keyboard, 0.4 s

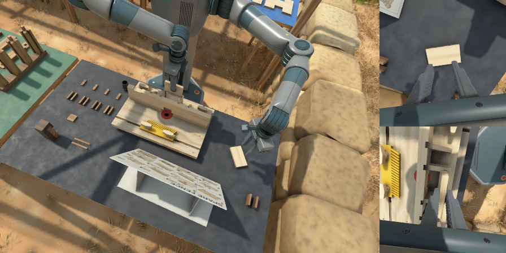R 23 750 618, 0 100 0, 35 0 94, 14. L 364 818 352, 0 100 1, -21 -1 98, 40. Base. Camera 1748, 11 87 48, 99 -13 0

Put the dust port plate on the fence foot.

R> f11 x14
